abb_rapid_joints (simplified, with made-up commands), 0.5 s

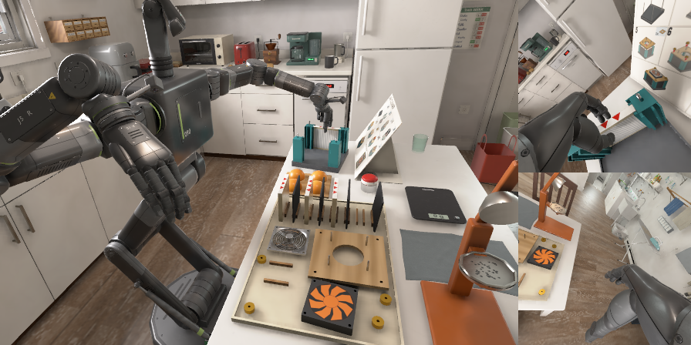R joints 90 108 -50 129 90 -92 41, 275 -455 1160, 0 0 -100, 94 -35 0, 96, tips 15 -12 123, 21 106 124, 4 106 125, -13 107 122, -28 104 102. L joints 84 79 -100 82 53 -74 98, 409 652 886, 0 0 -100, -9 -100 0, 26, tips 15 -26 125, 24 -67 126, 7 -67 126, -10 -40 66, -21 -40 58. Torso joints 307. Base. Camera 600 -840 1452, -31 83 -47, 95 32 -6
T_ROB_R: MoveAbsJ [90.0,107.9,-50.1,128.7,89.9,-91.6,40.7], v10, fine, tool0;
T_ROB_R: g_MoveTo 96.0;
T_ROB_R: Set_thumb [14.9,-12.0,123.1];
T_ROB_R: Set_index [21.1,105.6,124.2];
T_ROB_R: Set_middle [4.0,106.3,125.3];
T_ROB_R: Set_ring [-12.5,106.7,121.6];
T_ROB_R: Set_little [-28.1,104.4,102.2];
T_ROB_L: MoveAbsJ [83.8,79.4,-99.9,81.8,52.5,-74.2,98.4], v10, fine, tool0;
T_ROB_L: g_MoveTo 26.0;
T_ROB_L: Set_thumb [14.6,-26.1,124.9];
T_ROB_L: Set_index [23.6,-67.0,125.6];
T_ROB_L: Set_middle [6.7,-67.3,126.0];
T_ROB_L: Set_ring [-9.9,-40.1,65.5];
T_ROB_L: Set_little [-21.3,-39.5,57.9];
Set_torso [307.4];
Set_base [0.0,0.0,0.0];

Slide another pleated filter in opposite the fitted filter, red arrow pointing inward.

T_ROB_L: MoveAbsJ [87.8,82.0,-96.1,86.3,52.6,-80.5,93.9], v100, fine, tool0;
T_ROB_L: g_MoveTo 26.4;
T_ROB_L: Set_thumb [14.7,-25.4,124.9];
T_ROB_L: Set_index [23.6,-67.1,125.6];
T_ROB_L: Set_middle [6.7,-67.2,126.0];
T_ROB_L: Set_ring [-9.9,-40.0,66.0];
T_ROB_L: Set_little [-20.7,-38.6,59.8];
Set_base [0.0,0.1,0.0];
